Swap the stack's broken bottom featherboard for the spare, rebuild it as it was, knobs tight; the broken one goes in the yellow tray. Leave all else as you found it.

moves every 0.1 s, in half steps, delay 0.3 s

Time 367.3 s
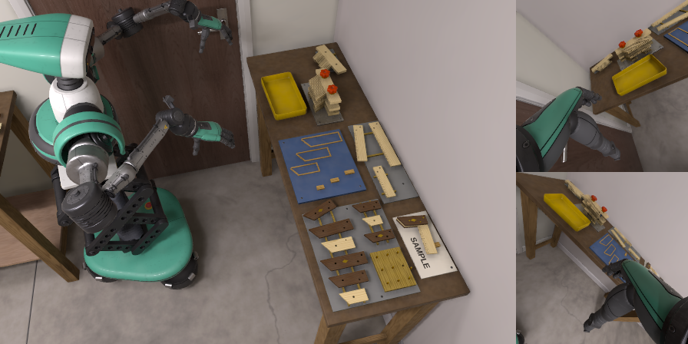C554 R451750456499600500591500540096t515488623i521606624m504606625r487607622l472604602e392700368 L448736569501600500409501459096t515512623i521394624m504394625r487393622l472396602e359728597

hold
R500494500 L498494499
R498482499e504500495 L498482499e504498493
R498466499501500498500e506496494 L498466499501500498500e505490485
R498454499e511490493 L499452497e503478482
R498448499e514490496 L496446499e506470481
R498450499e513492498 L498448499e505468483
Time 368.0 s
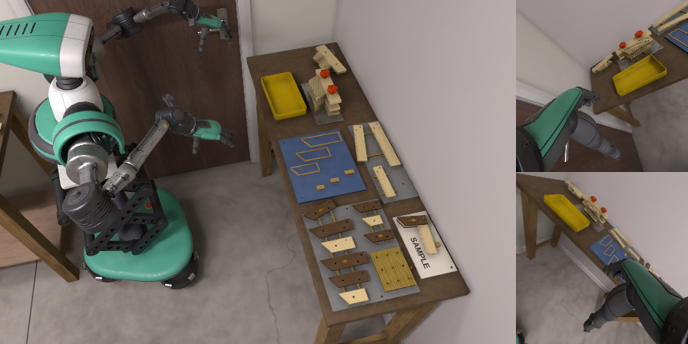C554 R451748456499600501591500540096t515488623i521606624m504606625r487607622l472604602e392700368 L448734569501600500409501459096t515512623i521394624m504394625r487393622l472396602e360728597

R500458500e511490497 L502460501e500470485
R501460503e509478499 L502462501e500468485
R501458503e502462501 L500458500e498464487
R499460502e497448501 L498460499e500466487
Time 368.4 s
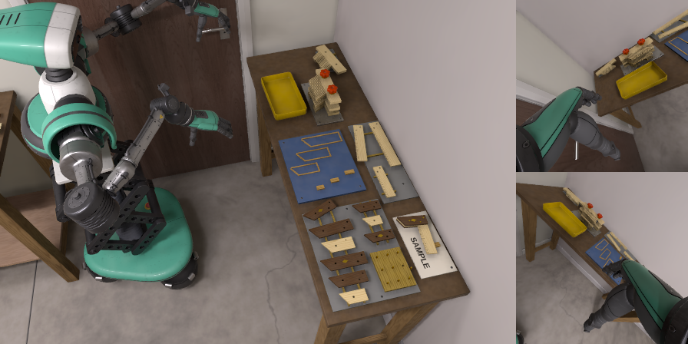C554 R451737456500600501592500540096t515488623i521606624m504606625r487607622l472604602e394698367 L447723569501600500409501459096t515512623i521394624m504394625r487393622l472396602e361722593

R497460501e494440500 L500462500e500468487
R499460502e491434501 L502460501e500466487
R502462501500498500500e493436502 L502462501e499466489
R500462500e493438502 L500464500e500468487
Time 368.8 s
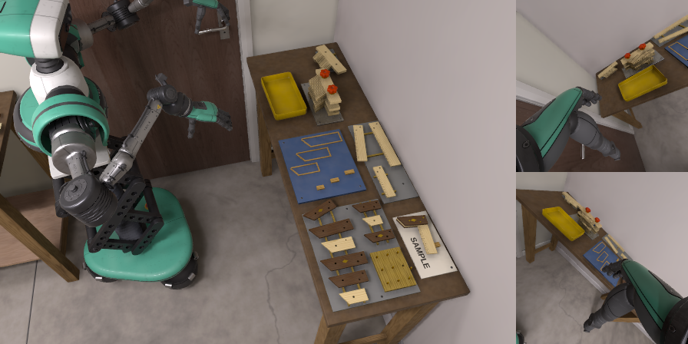C554 R451728456500600501592500540096t515488623i521606624m504606625r487607622l472604602e395690367 L447714569501600500409501459096t515512623i521394624m504394625r487393622l472396602e361715590

R500462500e495438503 L500462500e500470485
R500468500e497440503 L500468500e500472485
R500480500e499458502 L500482500e502486488
Re501482503 L501496503499500502500e503500490
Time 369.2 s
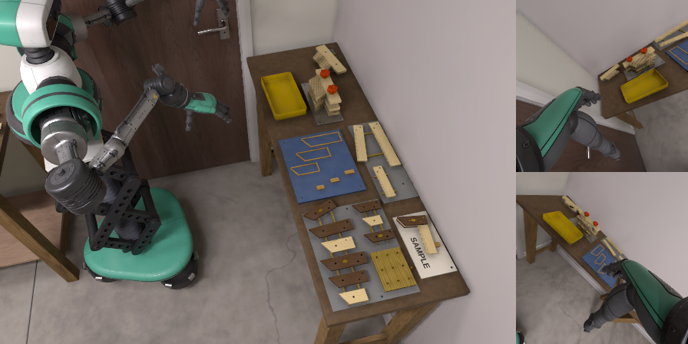C554 R451720456500600501591500541096t515488623i521606624m504606625r487607622l472604602e393677368 L447706569501600500409501459096t515512623i521394624m504394625r487393622l472396602e361708588

R499502502499500502500 L502502501
hold
R502496501
hold
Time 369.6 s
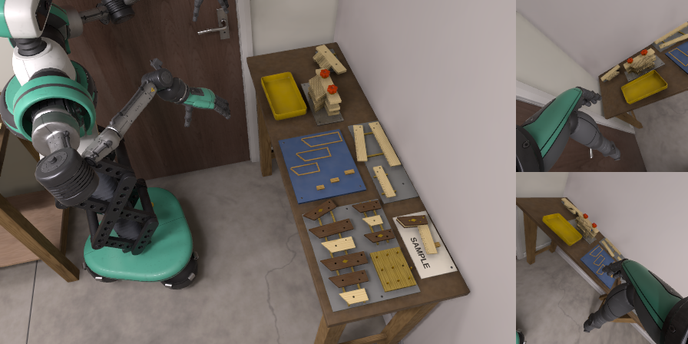C554 R451717456500600501591500540096t515488623i521606624m504606625r487607622l472604602e393667368 L447703569500600500409500459096t515512623i521394624m504394625r487393622l472396602e361704585

hold
R501500498
R506504494501502498500e502524494
R512510489e505542491
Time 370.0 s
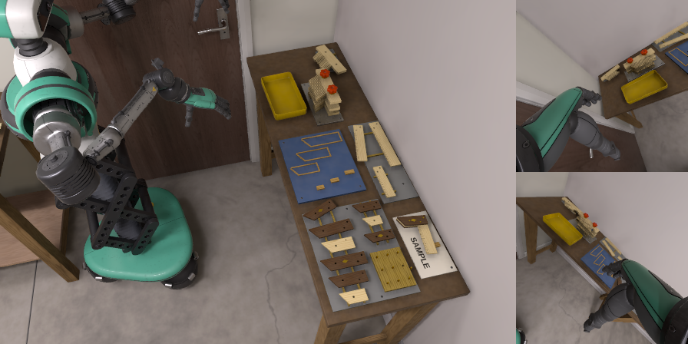C554 R452717456499600500591501540096t515488623i521606624m504606625r487607622l472604602e393667368 L448703569500600500409500459096t515512623i521394624m504394625r487393622l472396602e361705585

R515516486503502499500
R520522483503504499500e505560491
R521530486503504499500e508574494
R519538491502504501500e511588499 Le500498500
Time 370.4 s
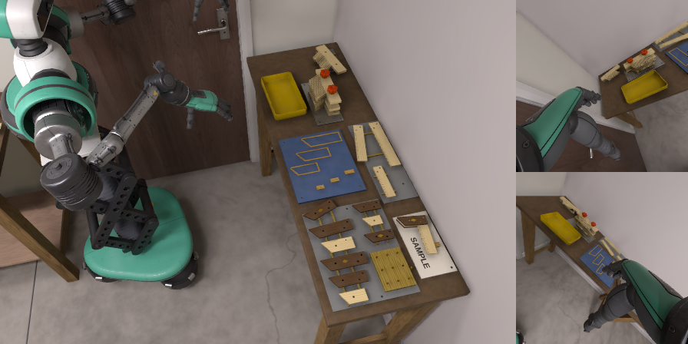C554 R453718454500600501592500540096t515488623i521606624m504606625r487607622l472604602e394672367 L448703569500600500409500459096t515512623i521394624m504394625r487393622l472396602e361705585

R517546499e511598505
R514552510e517604520
R509554524500498500500e516610530
R505556537502496501500e516608543
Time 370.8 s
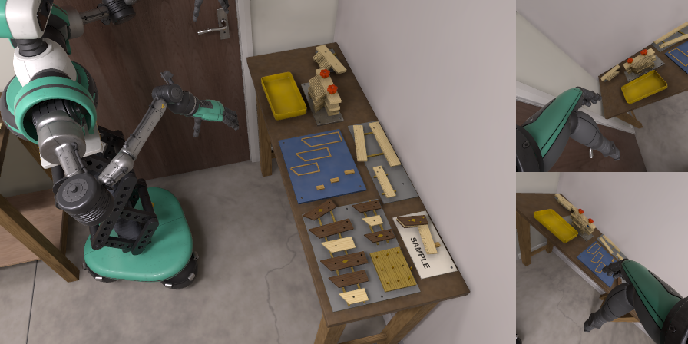C554 R457726452499600503593499537096t515488623i521606624m504606625r487607622l472604602e395687366 L448703569500600500409500459096t515512623i521394624m504394625r487393622l472396602e361705585

R499552552499494502500e519602554
R493544565499492502500e521596567
R488536574498492499500e519588573
R482530578499490497500e516576576
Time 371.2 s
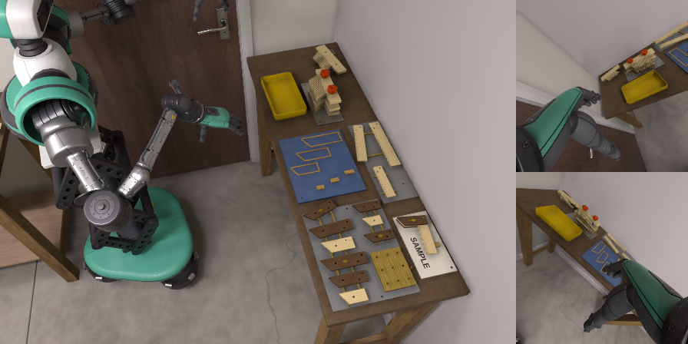C554 R459738458498600503592501539096t515488623i521606624m504606625r487607622l472604602e398710372 L448703569500600500409500459096t515512623i521394624m504394625r487393622l472396602e361705585

R478520579499488497500e514562576
R475512574499488497500e512550571
R477504566499490497500e509540566
R479500554499492497500e508530555
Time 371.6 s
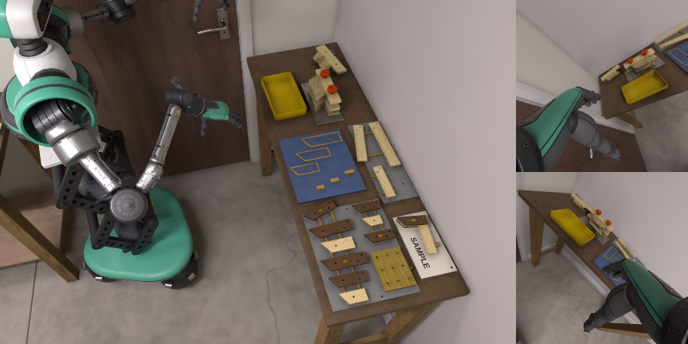C554 R456746474498600502589501546096t515488623i521606624m504606625r487607622l472604602e403728387 L448703569500600500409500459096t515512623i521394624m504394625r487393622l472396602e361704585

R483498541499494497500e504520541
R489498528499496497500e502512526
R494498513501498498500e500506513
R497500503
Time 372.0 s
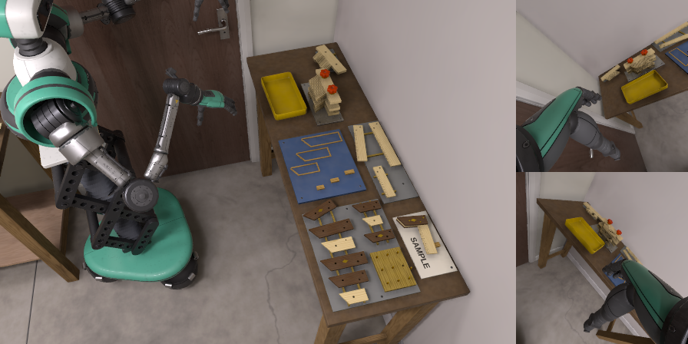C554 R451747487499600500585501552096t515488623i521606624m504606625r487607622l472604602e405737401 L448703569500600500409500459096t515512623i521394624m504394625r487393622l472396602e361704585

hold
hold
hold
B501500500
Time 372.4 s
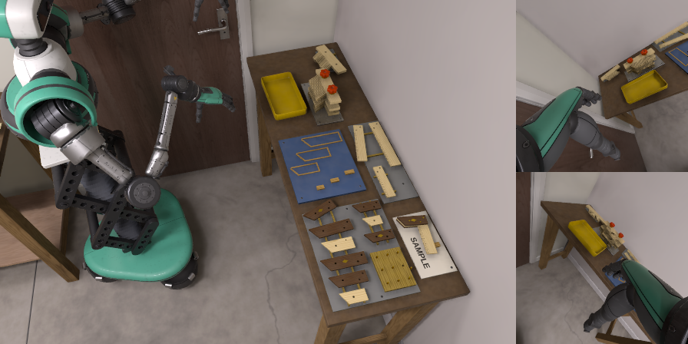C554 R450747490500600500585500553096t515488623i521606624m504606625r487607622l472604602e405739405 L448703569500600500409500459096t515512623i521394624m504394625r487393622l472396602e361705585

B503498500
L500500500 B507496501
B512494501
B516492501
B519490501
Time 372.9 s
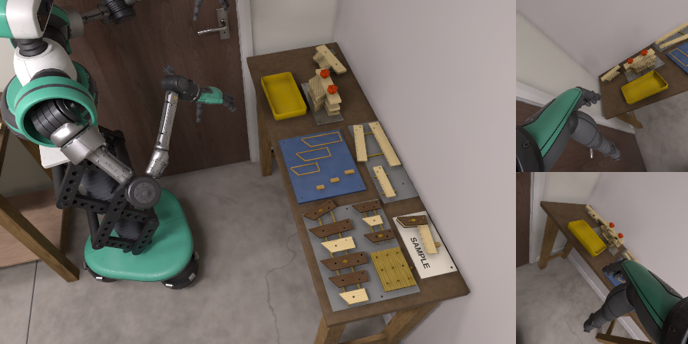C554 R450747490500600500585500553096t515488623i521606624m504606625r487607622l472604602e406739405 L448702569500600500409500459096t515512623i521394624m504394625r487393622l472396602e362704585

B522489502
B526487503
B529486503
B532484503
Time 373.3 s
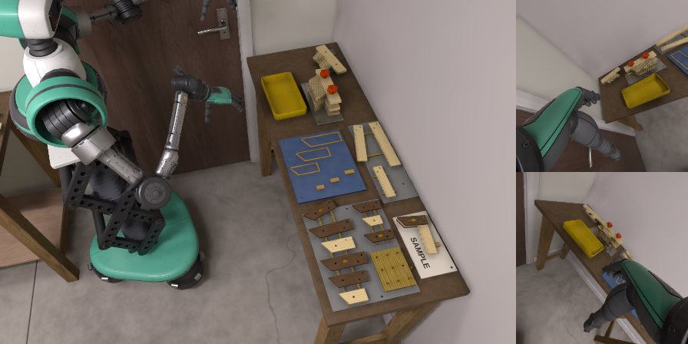C554 R459747490500600500584500554096t515488623i521606624m504606625r487607622l472604602e413739405 L456703569500600500409500459096t515512623i521394624m504394625r487393622l472396602e368705584

B534483503
B537481503
B539480503
B541479504
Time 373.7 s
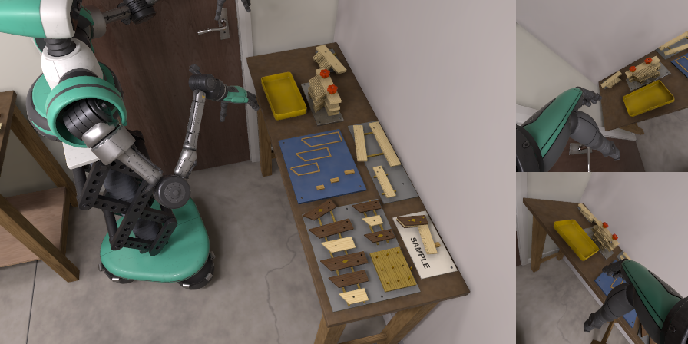C554 R472747490500600500584500554096t515488623i521606624m504606625r487607622l472604602e427739405 L469703569500600500409500458096t515512623i521394624m504394625r487393622l472396602e381705584

B541479504
B542479504
B543479503
B544478504
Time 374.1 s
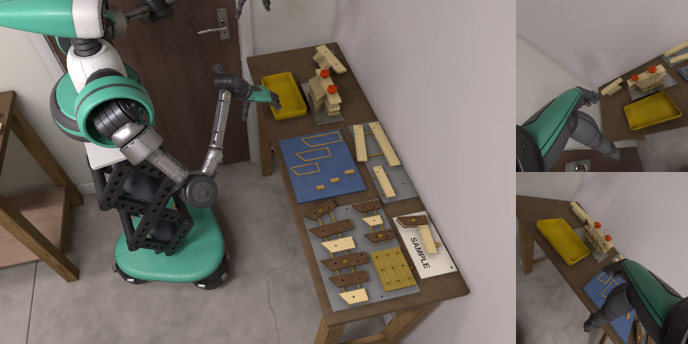C554 R491747491500600500583500555096t515488623i521606624m504606625r487607622l472604602e446739405 L487703570500600500410500457096t515512623i521394624m504394625r487393622l472396602e398705584

B543478504
B542478504
B542479503
R498498499 B541480503
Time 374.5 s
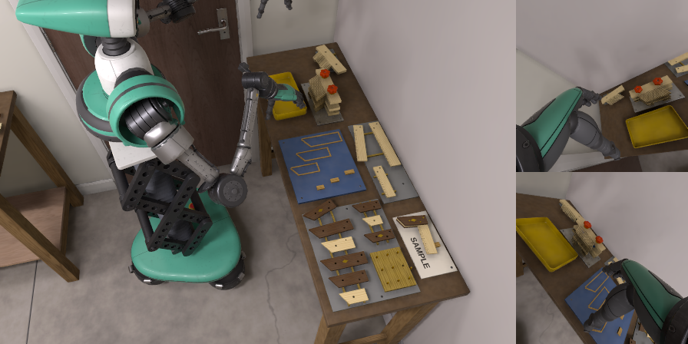C554 R511747492500600500583500556096t515488623i521606624m504606625r487607622l472604602e467739405 L506703571500600500410500456096t515512623i521394624m504394625r487393622l472396602e417705583

B539481503
B536482504
B534483503
B532484503
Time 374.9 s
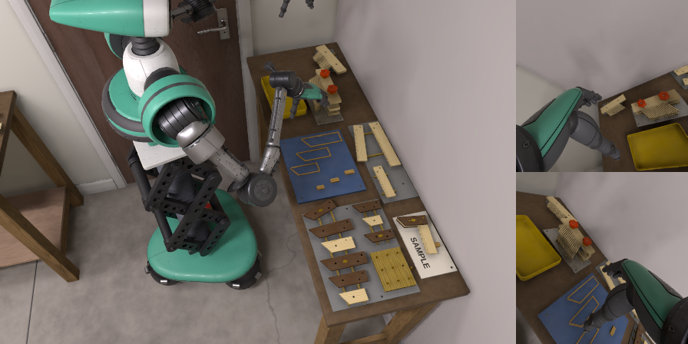C554 R531747492500600500582500557096t515488623i521606624m504606625r487607622l472604602e488739405 L525703571500600500411500455096t515512623i521394624m504394625r487393622l472396602e436705583

B529485502
B525487503
B522489502
B519490502
